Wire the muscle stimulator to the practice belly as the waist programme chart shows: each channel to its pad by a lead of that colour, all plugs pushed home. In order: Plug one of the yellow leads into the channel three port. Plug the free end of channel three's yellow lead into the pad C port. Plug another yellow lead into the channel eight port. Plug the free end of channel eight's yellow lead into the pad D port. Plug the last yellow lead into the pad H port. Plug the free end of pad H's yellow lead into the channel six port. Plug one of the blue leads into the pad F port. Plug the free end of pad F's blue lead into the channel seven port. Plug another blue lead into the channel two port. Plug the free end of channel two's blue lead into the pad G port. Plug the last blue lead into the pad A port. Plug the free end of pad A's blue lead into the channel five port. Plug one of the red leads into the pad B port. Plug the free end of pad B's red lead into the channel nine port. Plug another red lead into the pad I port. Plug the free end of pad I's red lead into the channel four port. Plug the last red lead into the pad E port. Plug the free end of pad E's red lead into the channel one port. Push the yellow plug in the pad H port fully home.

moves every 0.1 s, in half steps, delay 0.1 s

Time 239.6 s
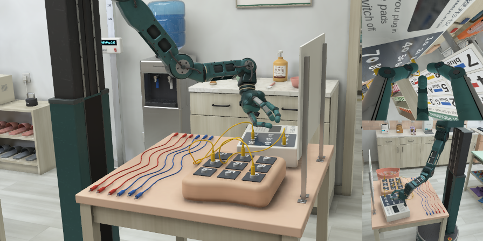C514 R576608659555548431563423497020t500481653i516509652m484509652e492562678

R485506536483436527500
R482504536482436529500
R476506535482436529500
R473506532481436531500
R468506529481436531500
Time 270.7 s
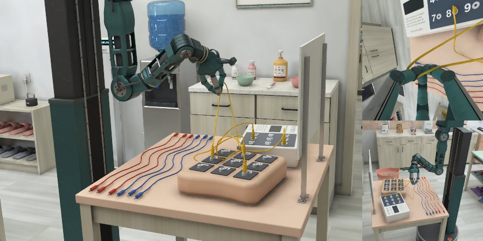C514 R529579668531585543426550456000t500494653i507504654m493504653e449575663

R472442478526490487500
R470446477526490487500
R472452478525492488500
R481466489516494491500
hold
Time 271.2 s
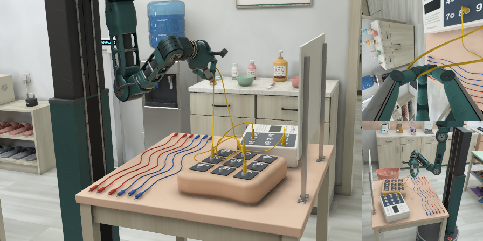C514 R522566661536568564434567466000t500494653i507504654m493504653e452574660

hold
hold
hold
hold
R487482494506498495500
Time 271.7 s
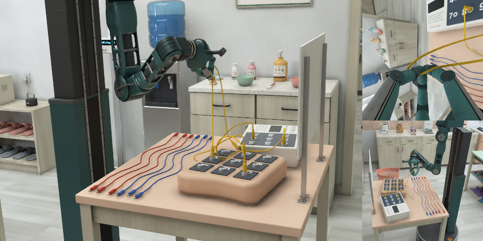C514 R522566661536567565434568466000t500494653i507504654m493504653e452574660

R478472482512500489500
R474468475515500489500
R474468475515500489500
R478468472514500487500
R481468472512502489500
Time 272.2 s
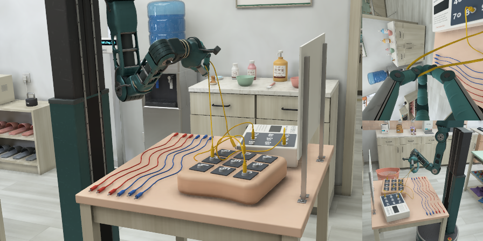C514 R517560655542556572439576476000t500494653i507504654m493504653e453574658

R482468470510502490500
R483468469507502490500
R484468467507504490500
R487468469507504490500
R491476482
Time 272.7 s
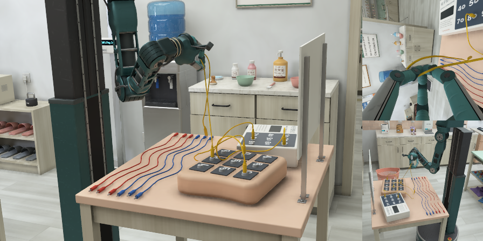C514 R514553646548546575444582485000t500494653i507504654m493504653e454574652

R493486495501500496500
hold
hold
hold
hold
